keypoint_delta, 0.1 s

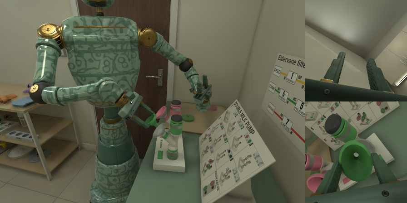R -14 335 571, 76 65 -2, -36 40 -84, 57. L 248 216 751, -28 -85 -44, -62 51 -60, 42. Base. Camera 1366, 0 40 91, 100 0 0

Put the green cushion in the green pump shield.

R500505503497507491498500499 L499521519551470510567499511 B500500500
